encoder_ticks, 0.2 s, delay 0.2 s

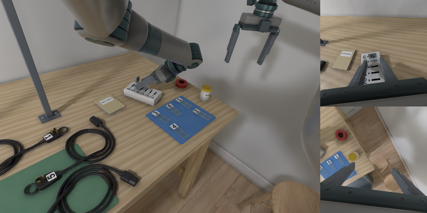R joints 64 26 -62 76 -117 99 -137, 706 -192 978, 0 0 -100, 0 -100 0, 128. L joints 62 12 -99 65 31 -93 127, 722 212 834, 35 63 -69, 87 -49 0, 44. Torso joints 849. Camera 42 217 1262, 77 -11 -62, -7 -99 10
2778,2339,1339,2915,720,3170,488,128,2755,2182,926,2785,2398,988,3496,44,849

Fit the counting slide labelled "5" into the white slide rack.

2778,2339,1339,2915,720,3170,488,128,2810,2206,934,2892,2439,904,3507,44,850
